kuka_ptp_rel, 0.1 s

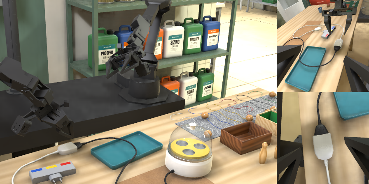R joints 53 31 80 27 51 118, 337 15 896, -8 47 -88, 98 19 1, 66. L joints 48 -43 154 46 6 103, 254 234 1027, 55 -72 -42, -82 -36 -45, 66. Camera 1354 -330 1466, -80 47 -38, 50 87 3

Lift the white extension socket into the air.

R: PTP_REL {A1 0.04, A2 0.22, A3 0.00, A4 0.00, A5 -0.44, A6 0.31}
